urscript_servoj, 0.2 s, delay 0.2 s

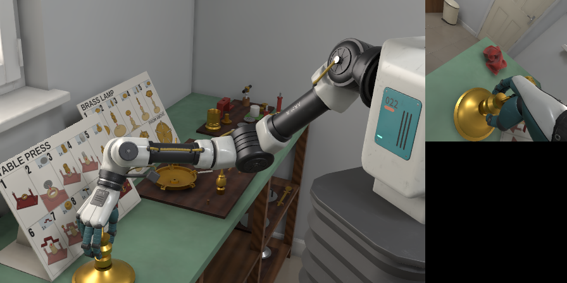R joints 19 35 76 61 -73 -51, 493 -404 97, 0 0 -100, 76 65 0, 45, tips 15 17 124, 24 77 125, 7 77 126, -10 40 65, -22 39 59. Torso joints 443. Base. Camera 737 586 834, -42 -81 -41, -90 44 5
servoj([0.3335, 0.6024, 1.3307, 1.0617, -1.2733, -0.8905])
rq_move(135)
set_thumb([0.015, 0.017, 0.124])
set_index([0.024, 0.077, 0.125])
set_middle([0.007, 0.077, 0.126])
set_ring([-0.010, 0.040, 0.065])
set_little([-0.022, 0.039, 0.059])
set_torso([0.443])
set_base([0.000, 0.000, 0.0000])

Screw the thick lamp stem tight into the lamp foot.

servoj([0.2931, 0.6022, 1.3845, 1.0126, -1.2178, -0.7592])
rq_move(189)
set_thumb([0.015, 0.022, 0.124])
set_index([0.024, 0.072, 0.125])
set_middle([0.007, 0.071, 0.126])
set_little([-0.021, 0.039, 0.059])
set_base([0.000, 0.000, -0.0001])
